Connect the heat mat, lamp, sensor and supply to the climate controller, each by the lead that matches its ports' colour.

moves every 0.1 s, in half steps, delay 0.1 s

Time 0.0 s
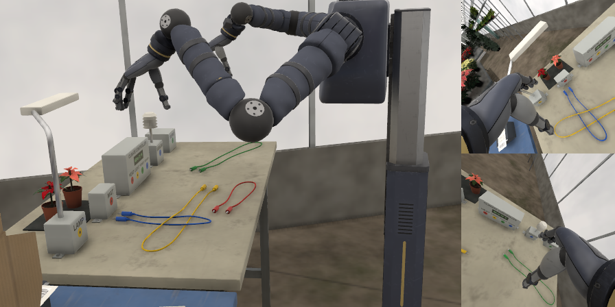C515 R484555711500600500405500530096t515488623i521606624m504606625r487607622l472604602e560518765 L444557587500600500596500470096t515512623i521394624m504394625r487393622l472396602e509559533

hold
B505500500
B518500500
B534500500
B546500500
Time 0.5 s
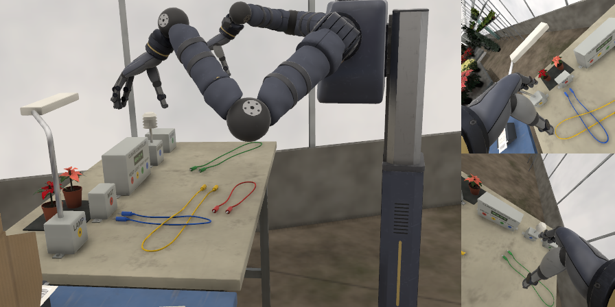C515 R482554712499600500405499530096t515488623i521606624m504606625r487607622l472604602e558518766 L441556588499600500596500470096t515512623i521394624m504394625r487393622l472396602e506559534

B552500500
B550500500
B541500500
B526500500
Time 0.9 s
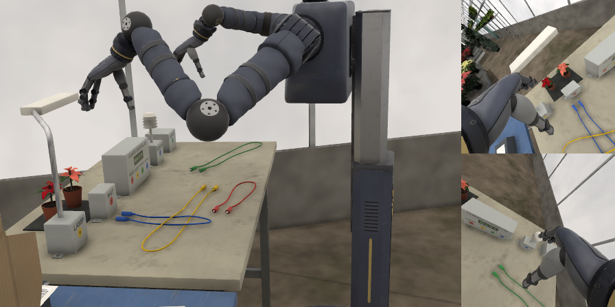C515 R458556719501600500405501530096t515488623i521606624m504606625r487607622l472604602e538518772 L418558595501600500596499470096t515512623i521394624m504394625r487393622l472396602e486559540

hold
hold
hold
hold
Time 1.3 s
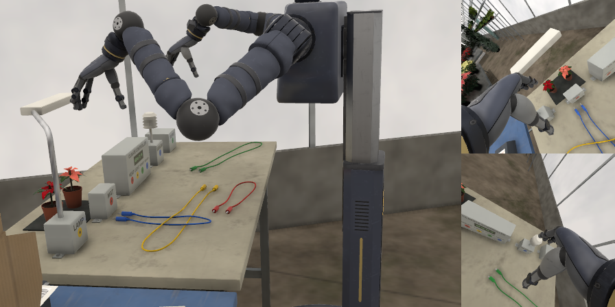C515 R456555720500600500405500530096t515488623i521606624m504606625r487607622l472604602e532518774 L415557596500600500596500470096t515512623i521394624m504394625r487393622l472396602e480559542

hold
hold
R500500500m500497500
Ri498500500m500480498r500487501l500497502
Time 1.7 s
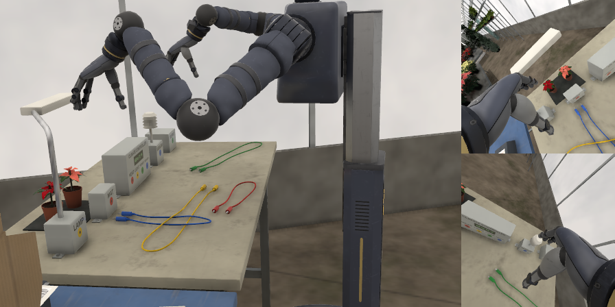C515 R455555720500600500405500530096t515488623i521606624m504606625r487607622l472604602e532518774 L415558596500600500596499470096t515512623i521394624m504394625r487393622l472396602e480559542

Ri496500500m501453483r500460494l502476507
Ri495500500m502444459r502439468l506444494
Rm502460454r503449451l507439465
Ri498500500m501484467r502475452l504461454
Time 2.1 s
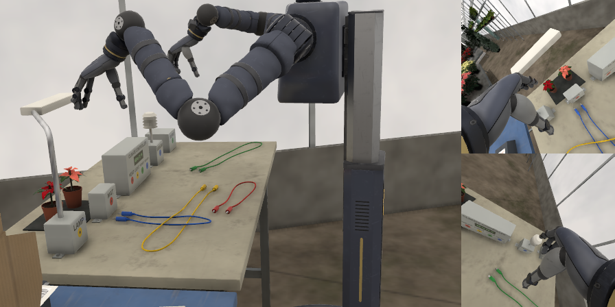C515 R456555720500600500405500530075t515488623i517605624m505551598r488553604l476562605e532518774 L415557596500600500596500470096t515512623i521394624m504394625r487393622l472396602e480559542

Rm501497486r501495473l502490464
Rl500500488
Rt500501500i499498500l501501494
R503516500497502500500t500510501i499490501
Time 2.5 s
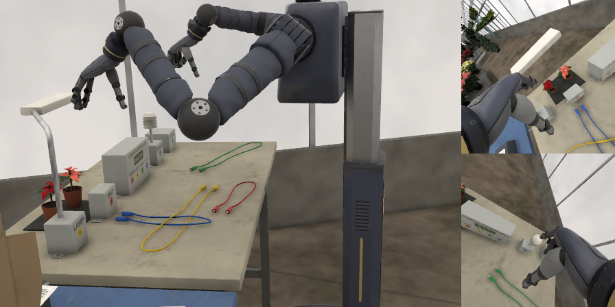C515 R456555720500600500405500530072t515488623i516605624m506544575r490540566l478538563e532518774 L415557596500600500596500470096t515512623i521394624m504394625r487393622l472396602e480559542

R507540501496504502500t500513501i500488501
R513566500492506504500t500514499i500485495
R517586501489508504500t500512494i500486489
R520600501488510505500t500513486i501486483
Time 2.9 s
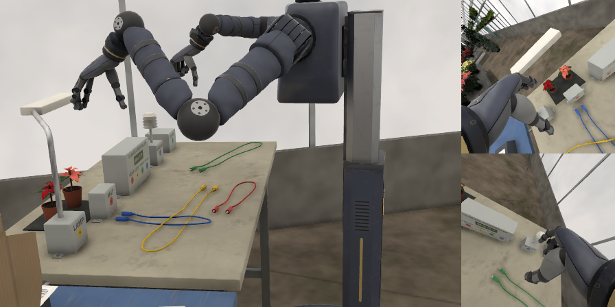C515 R457565720499600496406500533048t515503624i515588623m506544575r490540566l479539559e534522775 L415557596500600500596500470096t515512623i521394624m504394625r487393622l472396602e480559542

R523606501488512505500t500511484i501490487e531544510
R524608499486512504500t501510488i502490493
R521608500485510506500t501512494i501490499
R521610500486510507500t501510498i500495500
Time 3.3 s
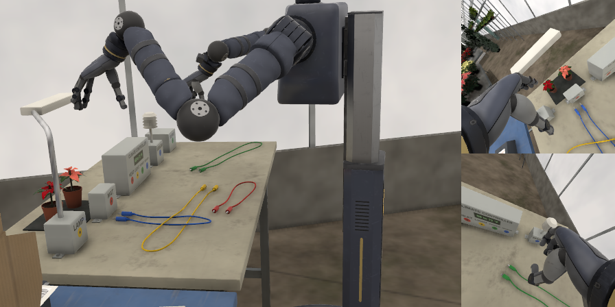C515 R462588719495599486409501541027t516517607i517573607m506544575r490540566l479539559e540532777 L415557596500600500596500470096t515512623i521394624m504394625r487393622l472396602e480559542

R523610501486512507500t500504499i500495500
R524610499486512507500e524546494
R524610499488512508500t500499500
R527606499489510507500t501502500i500499500
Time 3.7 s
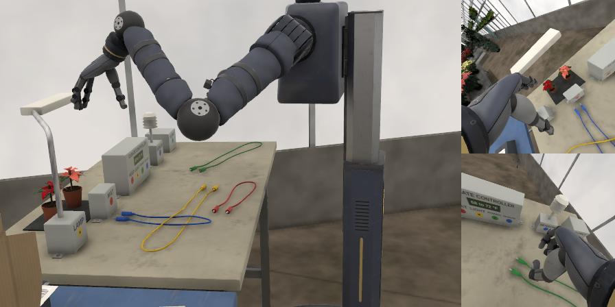C515 R466611719488597477412501548017t516523606i517567608m506544575r490540566l479539559e546543777 L415557596500600500596500470096t515512623i521394624m504394625r487393622l472396602e480559542

R531600500491508505500t501503500
R531580500493506505500t501500500i500499500
R531558500t500503499i501495498m500500498r500500499l500500499
R520532501t499500500i500499500m500500499r500500499l500500501
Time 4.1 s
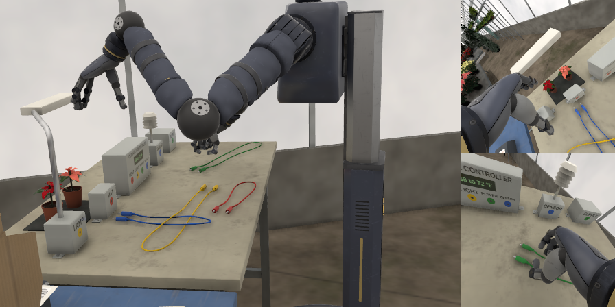C515 R473631719483595472415501553015t517525606i517566608m506544575r490540566l479539559e552553775 L415557596500600500596500470096t515512623i521394624m504394625r487393622l472396602e480559542

R508512499t500504499i501497499m500500499r500500499l500500499
Rt500501501i499503501m500500501r500500501l500500501
hold
hold
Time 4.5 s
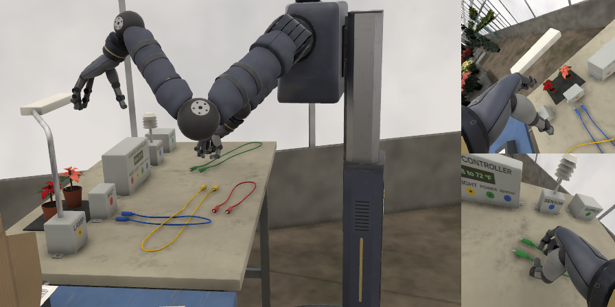C515 R475633719483595472415500553011t517528606i518565607m507544574r490540566l478539559e553555774 L415557596500600500596500470096t515512623i521394624m504394625r487393622l472396602e480559542

R496506492e487502497
R490516481
R485526472
R484530466
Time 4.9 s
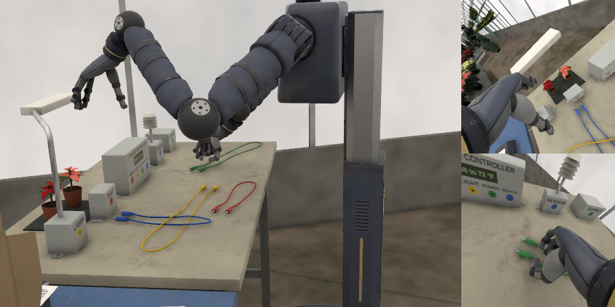C515 R473636716483595472415500553013t517528607i517567608m507544574r490540566l478539560e551556773 L415557596500600500596500470096t515512623i521394624m504394625r487393622l472396602e480559542

R486528473
R494526485
R499524494
R501526498
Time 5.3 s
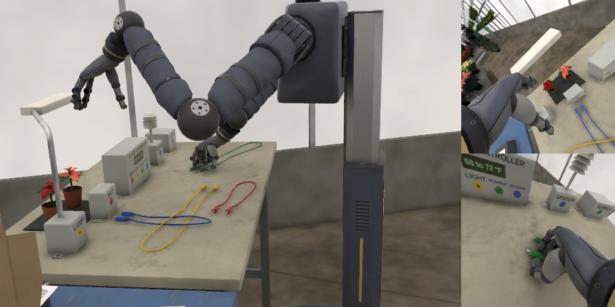C515 R471641711483595472415500553012t517528607i518566607m507544574r490540566l478539560e547562769 L415557596500600500596500470096t515512623i521394624m504394625r487393622l472396602e480559542

R500526503
hold
Rt500499501
hold
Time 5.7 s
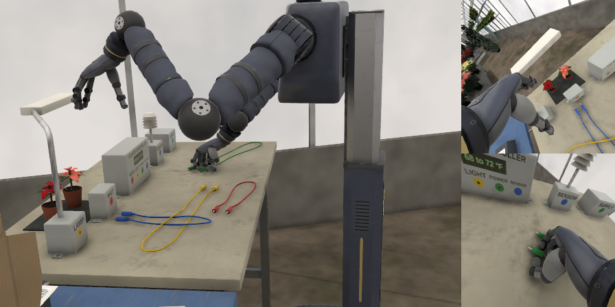C515 R471643711483595472415500553011t518528605i518566607m507544574r490540566l478539560e547564768 L416557596500600500596500470096t515512623i521394624m504394625r487393622l472396602e480559542

Rt499498502i500502502
hold
Rt499500502i500500502
Rt499504501i500496501
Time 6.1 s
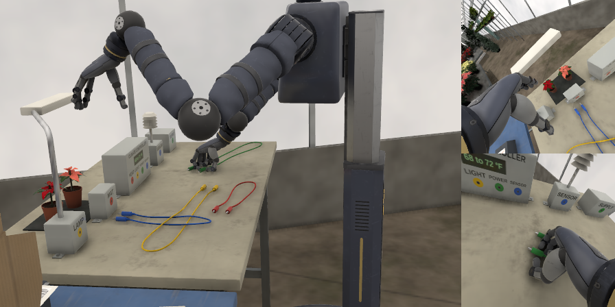C515 R471643711483595472415500553012t518528605i518565607m507544574r490540566l478539560e547564768 L416557595500600500596500470096t515512623i521394624m504394625r487393622l472396602e480559542

R499510502
R497510503i500495500
R497508503t499503501i500495501
R496508505t500503501
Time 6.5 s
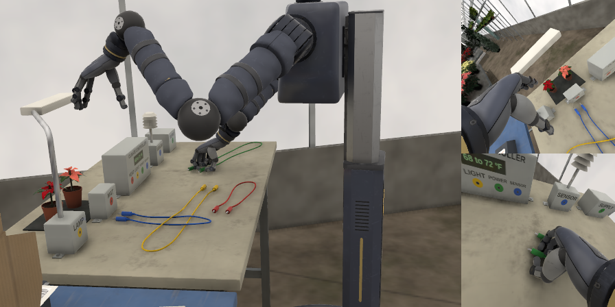C515 R470643711483595472415500553007t518530606i518561607m507544574r490540566l478539560e546564768 L415557595500600500596500470096t515512623i521394624m504394625r487393622l472396602e480559542

R496508505t500498501i501496501
R497506503i501495500
hold
R500492500i500498500
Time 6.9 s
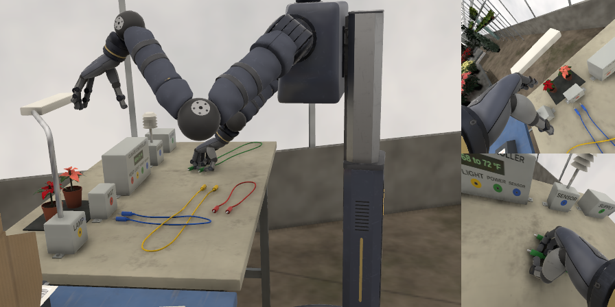C515 R470643712483595472415500553005t518530606i519556608m507544574r490540566l478539560e546563768 L415557596500600500596500470096t515512623i521394624m504394625r487393622l472396602e480559542

R501474498t500504499i500498499m500500499r500500499l501500499e496484507
R491450492500506500500t500510496i501494496m500500497r500500497l501500497e486480507
R479434482498514499500e473486498
R464440468497528497500t500505498i501495497m500500497r500500497l501500497e453506479
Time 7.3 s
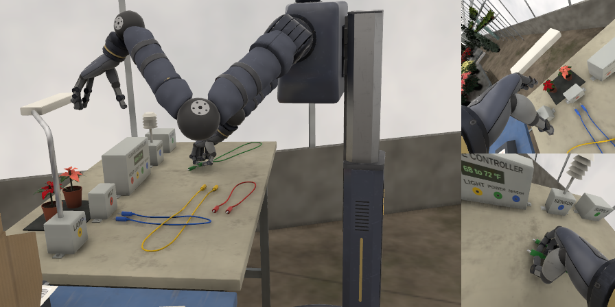C515 R468636711482595473417501556002t518533606i519555608m507544572r490540565l479539558e545561769 L415557596500600500596500470096t515512623i521394624m504394625r487393622l472396602e480559542

R458458460497546495500t500504498i501494497m500500497r500500497l501500497e435530453
R459478455494558495500m500500497r500500497e427546434
R463490456494562495500t500504498i501492496m500500497r500500497l500500498e431548424
R464496459495562496500t501506497i502491495m500500497r500500497l500500498e434546416
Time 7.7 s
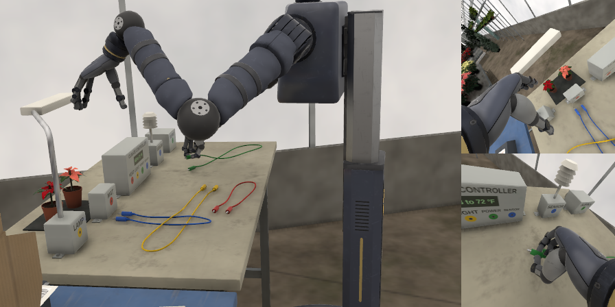C515 R460628703477594476441505580001t518534606i519556608m507544569r490540561l479539555e533566761 L415557596500600500596500470096t515512623i521394624m504394625r487393622l472396602e480559542

R465498461495562496500t500504498i501492496m500500497l500500498e440542413
R465502461494562498500t500503498i501493496m500500497r500501497l500501498e445538410
R461502459493562499500m500500497e449530405
R452510460493556499500l500501499e451522402
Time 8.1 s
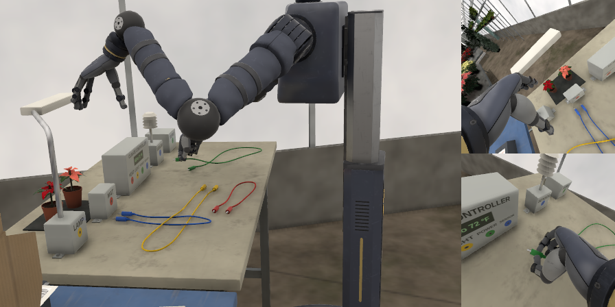C515 R452628694470594485483510598001t518534606i519556608m507544565r490540558l479540552e520575743 L415557596500600500596500470096t515512623i521394624m504394625r487393622l472396602e480559542

R444520461494550501500m500501498r499501499l500501499e453514401
R445526469497536500500t500504498l500501499
R452526483497518500500t500506497i502491495r500502499l500501499
R468520494t500507496i502490494
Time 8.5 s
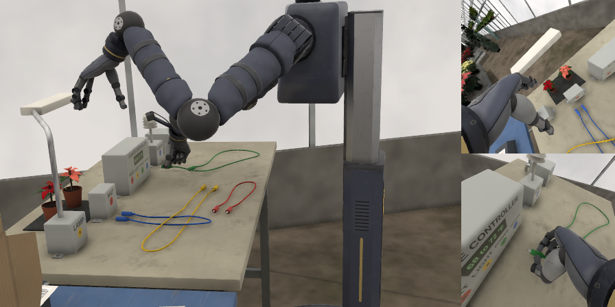C515 R440632687466594492514514598002t518534606i519556608m507545563r490541557l478541551e511578723 L415557595500600500596500470096t515512623i521394624m504394625r487393622l472396602e480559542

Rt501508495i503489493l500501500
R499502502502500501500t501506497i502491495
R502500501t500503498i501493496r499501499
hold
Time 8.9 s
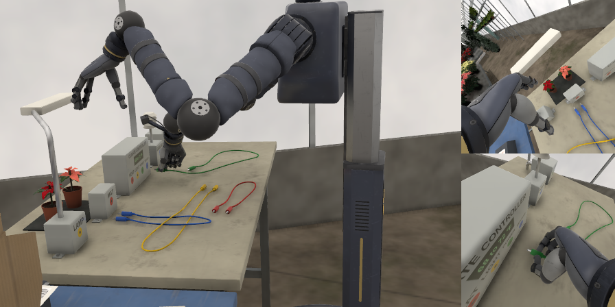C515 R438634687466594492515514598001t518534606i519556608m507545563r490543556l478542551e509577719 L415557596500600500596500470096t515512623i521394624m504394625r487393622l472396602e480559542

hold
R490502502500504497500t500503498
R475504508498508496500
R465504507498506496500
